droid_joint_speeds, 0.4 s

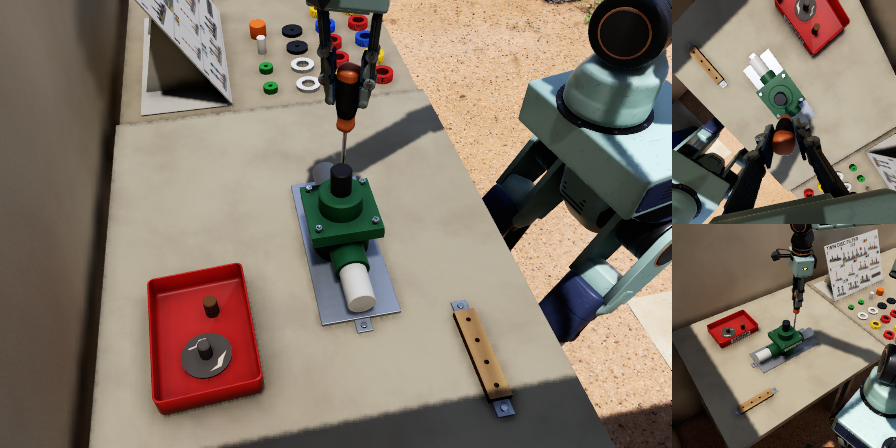R joints 67 22 73 104 -23 70 -44, 452 -65 281, 0 0 -100, 83 -56 0, 31. Torso joints 346. Base. Camera 726 516 717, -27 -62 -74, -92 40 1

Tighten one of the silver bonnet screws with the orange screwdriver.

[0.42, -0.27, 0.18, 0.19, 0.25, -0.09, 0.11, 1.00, 0.003, 0.000, 0.000, 0.000]
